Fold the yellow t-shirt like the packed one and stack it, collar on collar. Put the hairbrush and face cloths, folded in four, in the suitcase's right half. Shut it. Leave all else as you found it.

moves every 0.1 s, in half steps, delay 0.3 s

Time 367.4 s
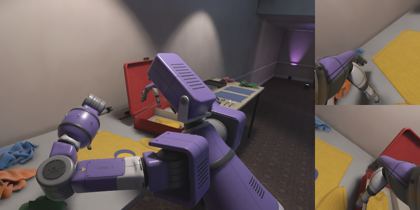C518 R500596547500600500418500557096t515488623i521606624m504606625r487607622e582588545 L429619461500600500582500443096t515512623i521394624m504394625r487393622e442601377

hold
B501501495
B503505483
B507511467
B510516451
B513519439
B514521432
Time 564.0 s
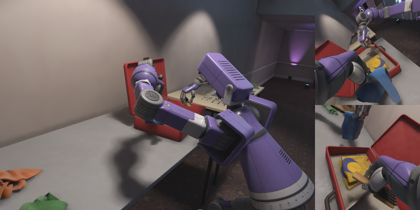C518 R562610604500600500401500484015t515528624i522559625m503559625r488559621e652587599 L511590545504600508449509414004t513466625i521447626m503446627r487452623e498568451

B509459496
B510459497
B510461497
B509461497
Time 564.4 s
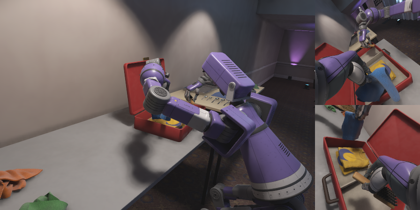C518 R571610621500600500401500485015t515528624i522559625m503559625r488558621e661587614 L520590562504600508448509415004t513466625i521447626m503446627r487452623e506568468

B508463497
B508464497
B508466497
B508467498
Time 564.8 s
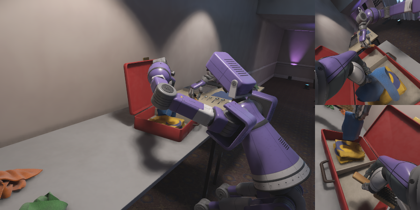C518 R581610637500600500401500486015t515528624i522559625m503559625r488558621e671587629 L529590579504600508448509415004t513466625i521447626m503447627r487452623e514568485

B508469498
B507471497
B506472497
B506475498
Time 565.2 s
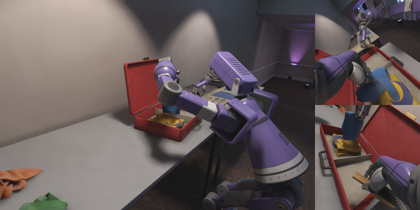C518 R589610650500600500401500487015t515528624i522559625m503559625r488558621e679587642 L536590592504600508447509416004t513466625i521447626m503447627r487452623e521568499

B505478499
B505480499
B504482499
B504485498
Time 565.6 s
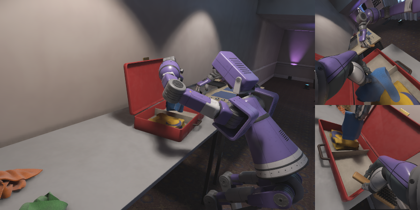C518 R596610661500600500401500487015t515528624i522559625m503559625r488558621e686587653 L543589603504600507446509416004t513466625i521447626m503447627r487452623e527568511

B503488499
B502491499
B501494500
B501497500
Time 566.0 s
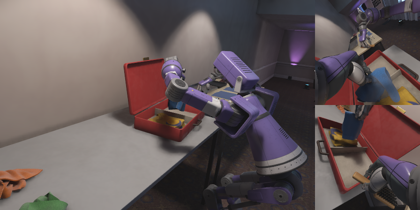C518 R600610667500600500401500488015t515528624i522559625m503559625r488558621e690587660 L547589610504600507446509416004t513466625i521447626m503447627r487452622e531568518

hold
hold
hold
hold
